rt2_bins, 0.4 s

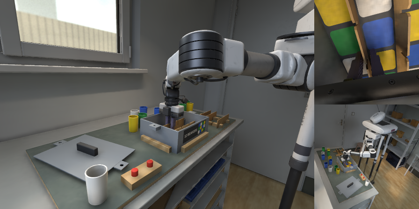R 652 -47 36, 0 0 -100, -96 29 0, 16. Base. Camera 423 621 315, 40 -89 -22, -91 -42 4

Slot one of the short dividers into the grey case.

0 128 127 173 128 128 128 218 128 128 128
